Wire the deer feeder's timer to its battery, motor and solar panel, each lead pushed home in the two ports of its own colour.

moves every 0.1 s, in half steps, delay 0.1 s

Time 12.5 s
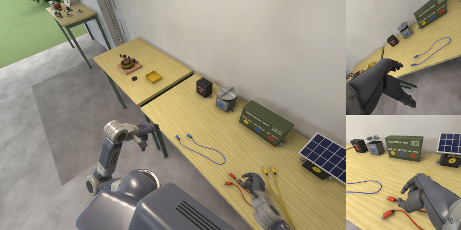C551 R560716318459579546575500567005t516532623i517560623m506543573r490540565l479539558e608683214 L453674356500600500440500420096t515512623i521394624m504394625r487393622l472396602e395683310

hold
R502502499
hold
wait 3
R500502497
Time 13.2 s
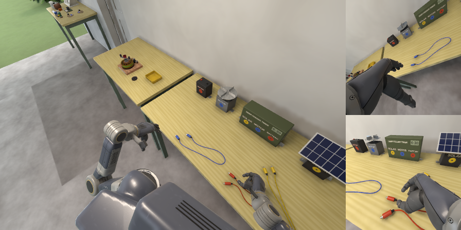C551 R560716318459579546575500566014t515526624i516567625m506543575r490540566l479539559e608683214 L453674356500600500440500420096t515512623i521394624m504394625r487393622l472396602e395683310

hold
hold
R499502498
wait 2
R485518514
R473536528500498500500
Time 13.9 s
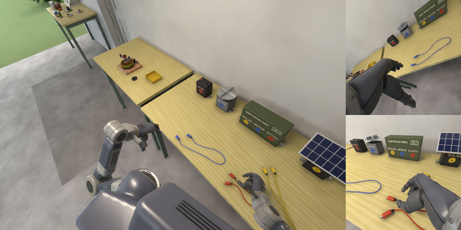C551 R560716318459579546575500566014t515526624i516567625m506543575r490540566l479539559e608683214 L453674356500600500440500420096t515512623i521394624m504394625r487393622l472396602e395683310

R470546530
R475546526e483532530
R484540515e486522518
R492532506e490516507
